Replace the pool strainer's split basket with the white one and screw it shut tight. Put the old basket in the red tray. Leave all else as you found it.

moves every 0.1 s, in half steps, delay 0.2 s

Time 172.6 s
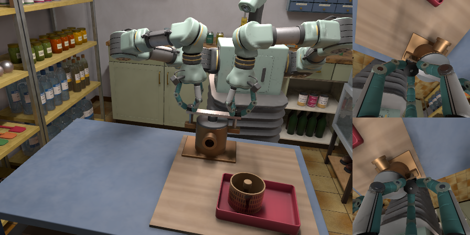C526 R516597472504600499471502596026t500479645i517510644m481511645e456555507 L553597464496600501422498437026t500521645i518491645m481489646e625536473

R504492502504648499500 L503494506494648503500
R504492502504648499500 L503494506494648503500
R504492499506648497500t500526485m532478474 L504492504494648503500
R504492499506648497500 L504492504494648503500
R504492499506648497500 L504492504494648503500
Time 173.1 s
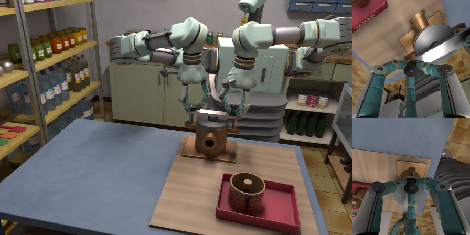C526 R516597472504600499565498576026t500479645i518510645m481512645e456559506 L552597464496600501405496532026t500521645i518490645m481489646e625535473

R504492499504648499500 L504494504494648503500
R504492499504648499500 L504494504496648501500i471521477m538516473
R504492499504648499500i467484476 L507494504496648501500i474524478m540512473
R503492500504648499500 L507494504496648501500i476526478m541509473
R503492500507648499500i464487475m528476474 L507494502494648503500
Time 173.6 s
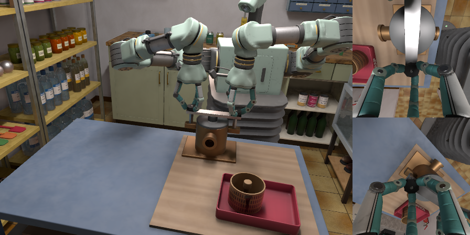C526 R516597472504600499599496487026t500479645i520508645m483513645e457563503 L552597465496600501476498597026t500520645i512484644m477497645e625535473

R503492500506642500500 L507492502494642503500i477528478m542508473
R503492500504606499500i462489475m527474475 L507492502494604503500
L506492500496562501500t499474484i477529477m543507472
Lt499474484i477530476m543506472
R503498503500496500500i461491475m526474475 L503498503500496500500t499474485i478531476m544505472
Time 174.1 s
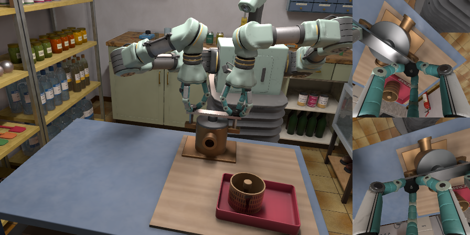C526 R516597472504600500551498414026t500479645i521507645m485513645e458568500 L552597465496600501560502580026t500520645i512484645m477497645e625535473

hold
Lt499474485i477532476m543505472
Rm527473475 Lt499475485i476532475
Lt499475485m543506472
Lt499475485m543505472
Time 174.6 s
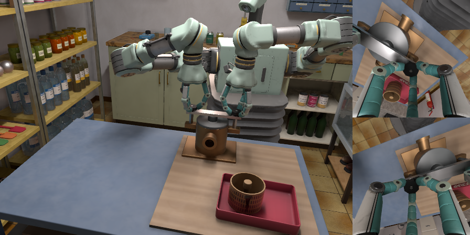C526 R516597472504600500550498414026t500479645i520508645m483512645e458568501 L553597465496600501561502580025t500520645i515486645m479494645e625535473

R503496500499512501500 Lt499475485i475532474
R501496499497520500500i462491475m527473474 Lt499475485i476533474m543505472
R501496499497522500500 Lt499475485m543504472
Lt498475485m544504472
Lt498475485i476533474
R501498501500500500500 L501498501500500500500t498475485m544504471
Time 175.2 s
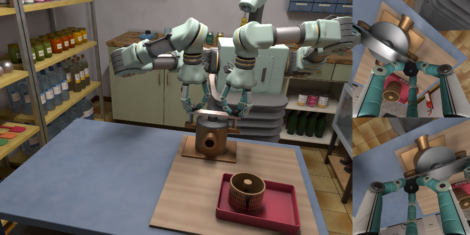C526 R516597472504600499545497411026t500479645i520508645m483512645e458568500 L553597465496600501560502580025t500520645i516486645m480493645e625535473

Rt501526485i461492475m527472474 Lt498475485i476534473
Lt498475485m543504471
Lt498475485i472531473m541506472
Lt498475485m539507473
L500498503500500500500t498475485i470529473
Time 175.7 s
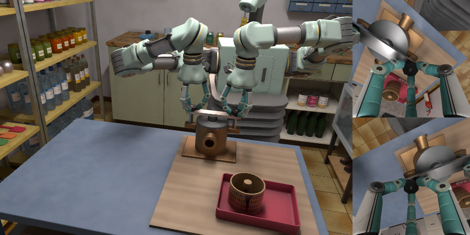C526 R516597472504600499544497410026t500479645i519509645m482511645e458569501 L553597464496600501559502581025t500520645i521489646m484489645e625535473

Lt498475485
Lt499475485
Lt499475485
L500498503t499475485
Rt500515493i476495488m518483487 Lt499485493i480517488m523508487
